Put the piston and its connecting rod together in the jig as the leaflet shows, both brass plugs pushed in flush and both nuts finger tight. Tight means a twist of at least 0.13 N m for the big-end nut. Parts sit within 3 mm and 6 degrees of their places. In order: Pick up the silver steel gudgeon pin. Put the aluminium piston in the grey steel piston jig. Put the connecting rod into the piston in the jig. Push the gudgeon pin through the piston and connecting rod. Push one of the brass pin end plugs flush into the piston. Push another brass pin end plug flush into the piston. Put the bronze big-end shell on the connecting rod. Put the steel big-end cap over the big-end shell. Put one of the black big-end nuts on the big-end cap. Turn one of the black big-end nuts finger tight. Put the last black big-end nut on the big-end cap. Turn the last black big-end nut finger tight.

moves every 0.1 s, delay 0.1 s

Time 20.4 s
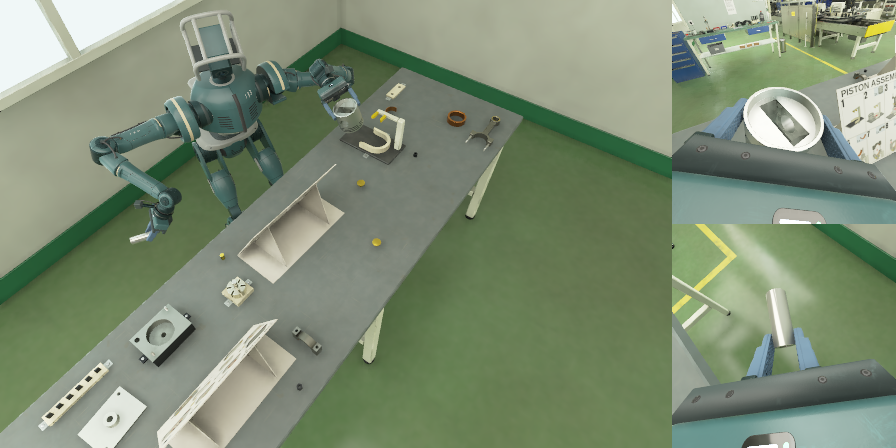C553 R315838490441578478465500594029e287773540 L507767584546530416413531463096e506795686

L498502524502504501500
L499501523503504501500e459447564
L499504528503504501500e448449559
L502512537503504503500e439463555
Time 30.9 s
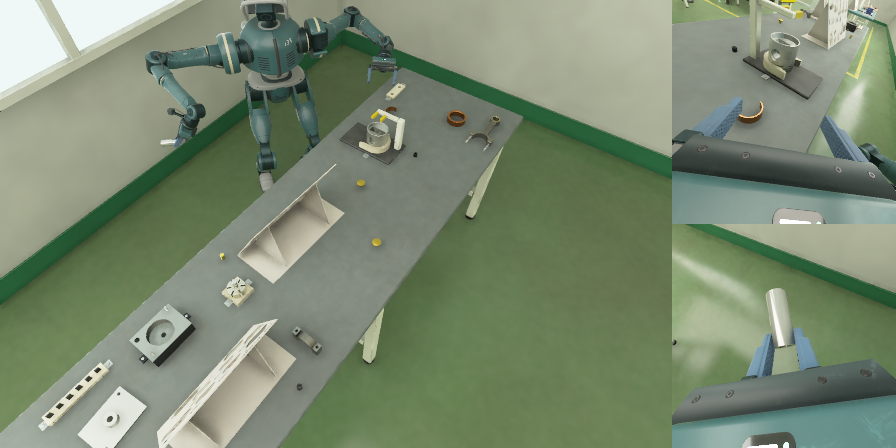C553 R316838622437578497496500600029e303773675 L552823700481541411402499520110e520798811

B463542478
B463542478
B463543478
B463543477
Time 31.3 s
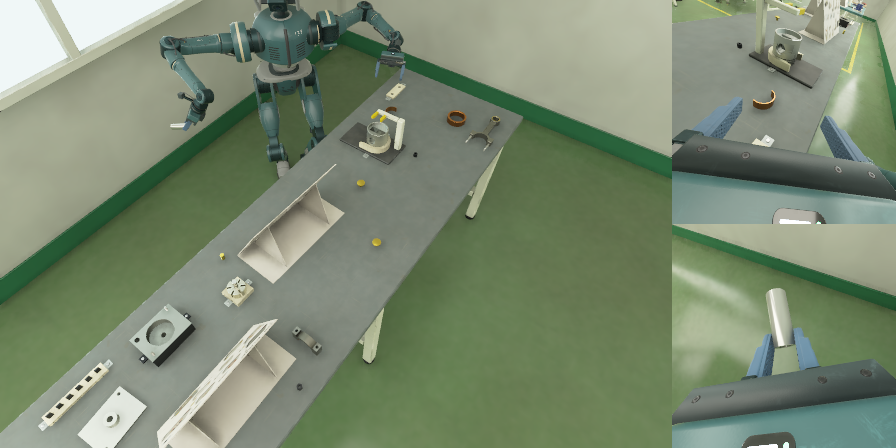C553 R321838649437578501502500600029e312773702 L562823711475541412404499527110e537798824

B462543477
B463542478
B463543478
B463543477
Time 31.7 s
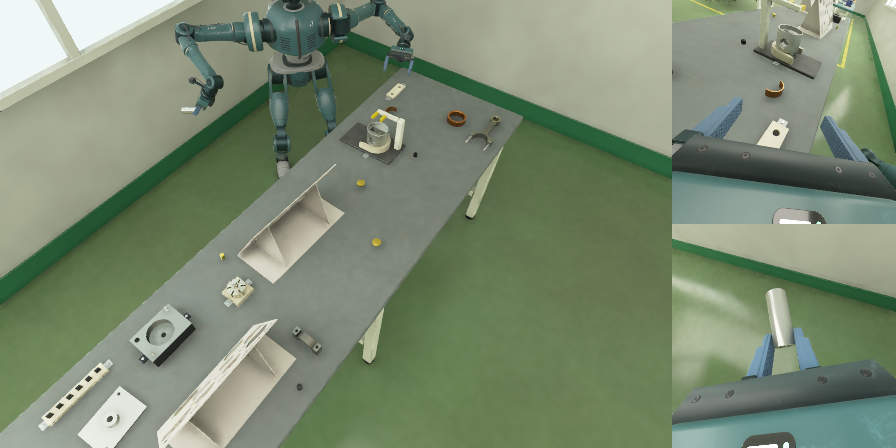C553 R330838679438578506510500600029e326773737 L575823723469541414406499534110e560798839

B463543477
B463542478
B464542479
B464542478
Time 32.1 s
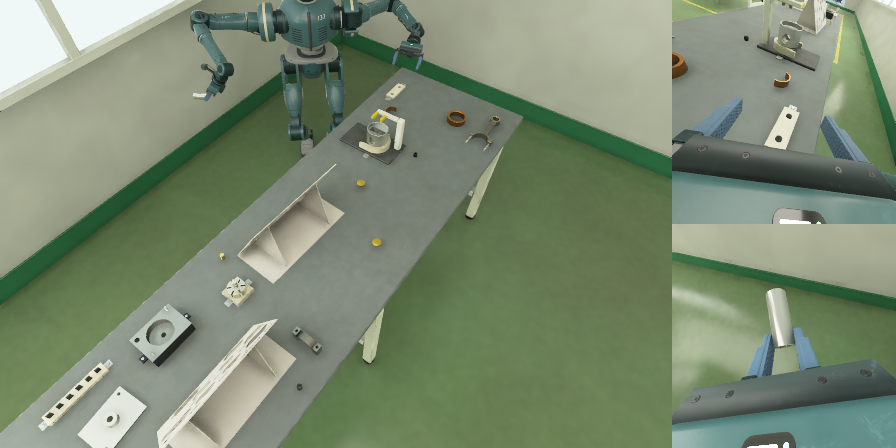C553 R339838706438578510516500599029e339773763 L586823733463541417408499540110e580798850

B464541478
B464540478
B465540479
B466540480
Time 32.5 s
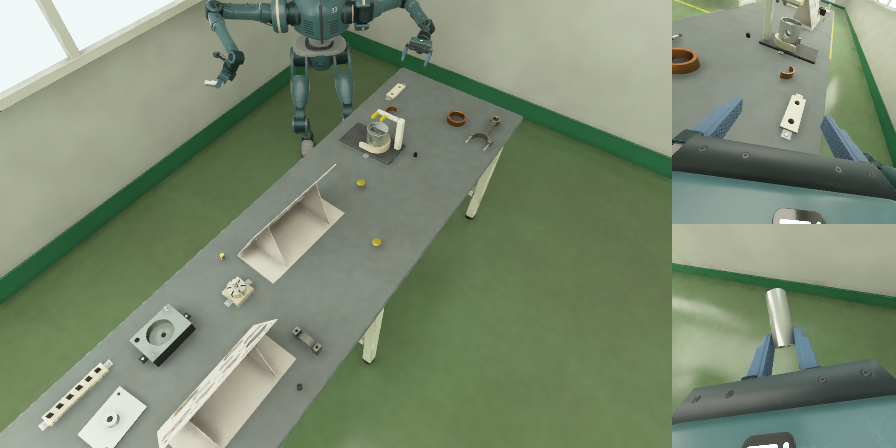C553 R349838730439578514523500597029e353773788 L598823742458541419411499546110e599798859

B466539480
B466538480
B467537480
B468537481
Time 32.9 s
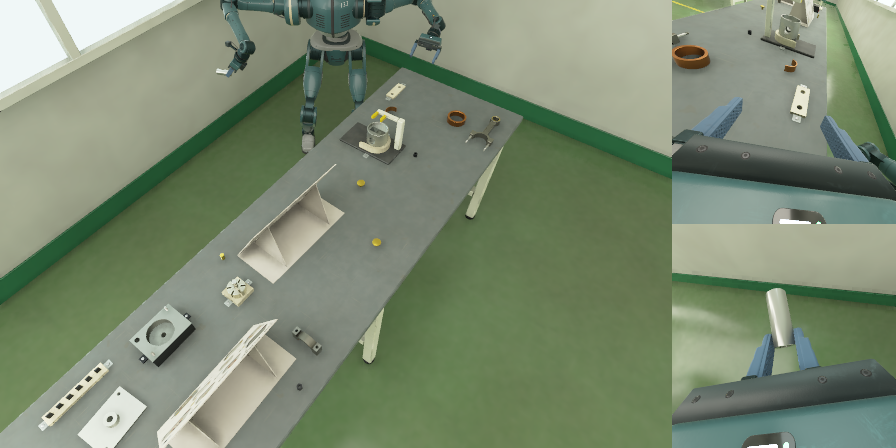C553 R359838750440578517528500596029e364773804 L608823749454541421414499550110e613798865

B469536481
B470534482
B471533482
B472533483
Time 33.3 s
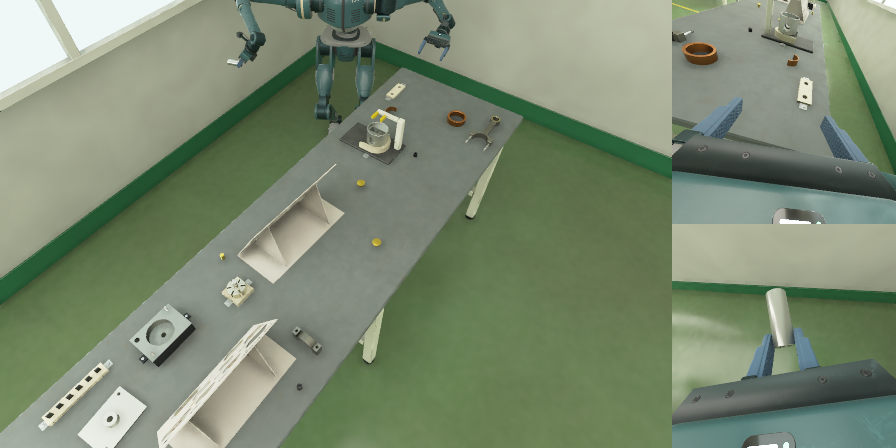C553 R372838772441578521533500594029e382773829 L620823756449541424417499556110e634798872

B473531484
B473530484
B474529485
B476528485
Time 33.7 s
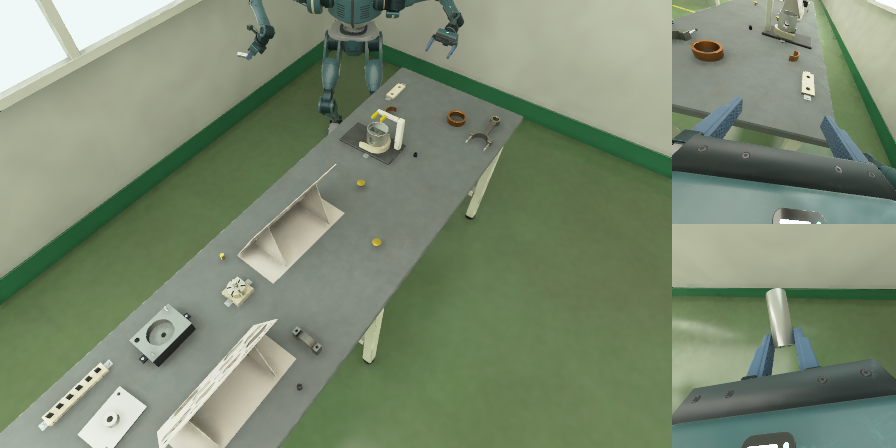C553 R381838787442578524537500593029e392773841 L629823760446541427419499559110e646798875

B477526486
B478524487
B479523488
B481522488
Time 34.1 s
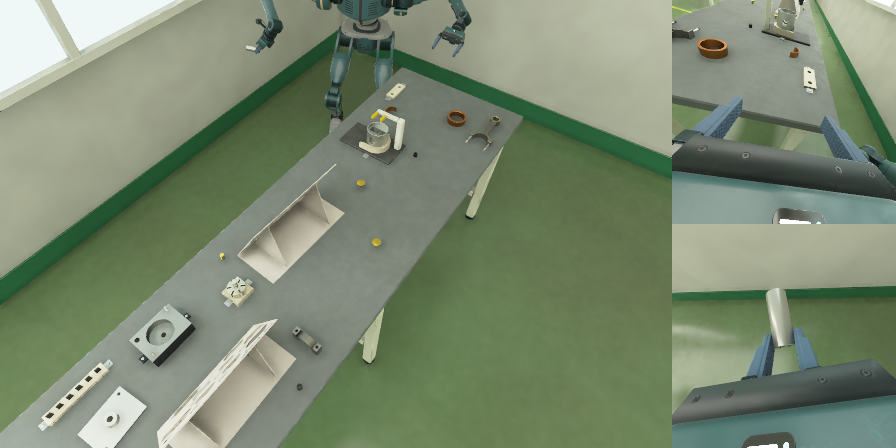C553 R392838803443578526541500591029e407773858 L638823764443541429422499563110e662798879

B482521489
B483519490
B484517491
B486516492
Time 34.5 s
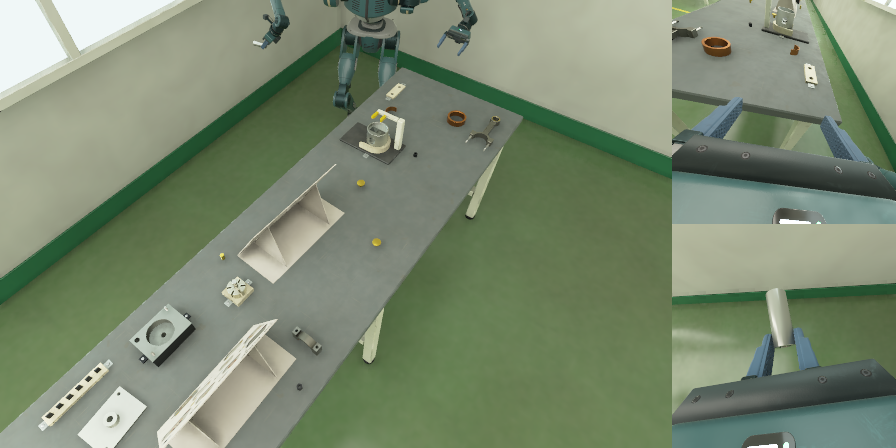C553 R399838812444578528544500590029e415773866 L644823767441541431424499565110e670798880

B487515492
B489513493
B490511494
B492509495
